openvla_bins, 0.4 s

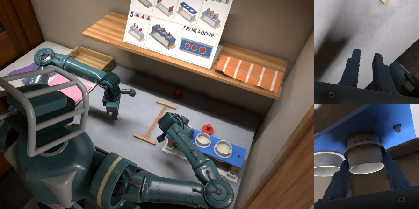R 131 111 1085, 43 22 88, -69 -54 47, 47. L -192 50 1141, -3 68 73, -2 73 -68, 20. Base. Camera 1012, 3 -68 -73

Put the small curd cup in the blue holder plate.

127 133 134 128 128 128 86 128 128 128 128 128 128 47 128 128 128
